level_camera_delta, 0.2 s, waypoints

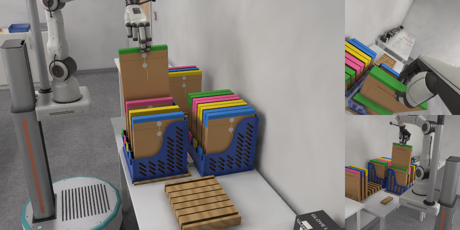R -136 373 1573, 4 100 0, 28 -1 -96, 25, tips 21 43 177, 34 89 178, 9 89 178, -15 60 79, -31 59 72. Base. Camera 958, 0 42 91, 100 0 0

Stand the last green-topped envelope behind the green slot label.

R503536502500500500485t502520494i499491497m500488495r500500500l501499500 B500500500
